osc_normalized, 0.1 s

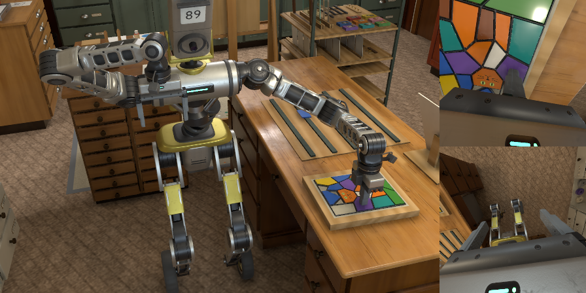R 318 -126 352, 0 0 -100, 0 -100 0, 110. L 469 445 45, 0 1 -100, 100 -3 0, 0. Base. Camera 1397 -177 931, -83 16 -54, 22 98 -5

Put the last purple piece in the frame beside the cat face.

[0.000, 0.000, 0.000, 0.000, 0.000, 0.000, -1.00, 0.000, 0.000, 0.020, 0.000, 0.000, 0.000, 1.00, 0.000, 0.000, 0.000]
